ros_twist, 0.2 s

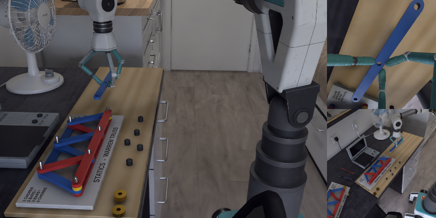R 478 -336 41, 0 0 -100, -97 26 0, 20, tips 0 -20 167, 12 8 167, -12 8 167. Base. Camera 495 778 513, -16 -88 -44, -98 19 0

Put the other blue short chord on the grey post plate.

twist: {linear: {x: 0.077, y: 0.181, z: 0.092}, angular: {x: 0.00, y: 0.00, z: 0.00}}
gripper: {position: 0.005}
thumb: {thumb_x: 0.000, thumb_y: 0.000, thumb_z: 0.000}
index: {index_x: 0.000, index_y: 0.000, index_z: 0.000}
middle: {middle_x: 0.000, middle_y: 0.000, middle_z: 0.000}
cmd_vel: {linear: {x: 0.000, y: 0.000}, angular: {z: 0.00}}
